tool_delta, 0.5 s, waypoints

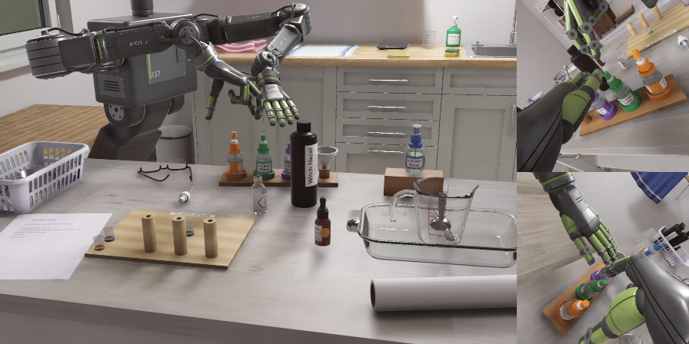R -70 337 1425, 0 100 1, 97 -1 24, 96, tips 15 -12 123, 23 101 126, 6 106 125, -10 40 66, -21 39 59. L 23 419 1523, 6 95 -31, -16 31 94, 29, tips 56 -104 74, 27 -143 97, 5 -153 102, -17 -145 97, -40 -122 85. Base. Camera 512, -1 32 95, 100 3 0

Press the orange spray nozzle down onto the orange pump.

R486484506500499502483t500514501i501491500m500487500r500500500l500500500 L516489495497500503501t501500500m500500501r500500501 B500500500
